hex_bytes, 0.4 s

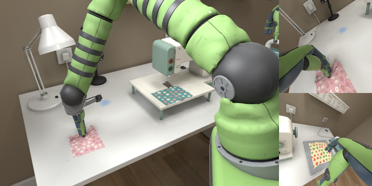R 591 292 977, 0 100 0, 26 0 97, 118, tips 15 -28 141, 23 110 144, 6 110 144. L -236 592 681, 7 100 -5, 50 -8 -86, 0, tips 14 -30 146, 23 -40 143, 7 -42 144. Camera 608, 0 51 86, 100 1 0

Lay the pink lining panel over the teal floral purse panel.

80380280280080080000080080080080080080080080080081C8ED5B1800800800FFF8008008008008008007FB80C7F6
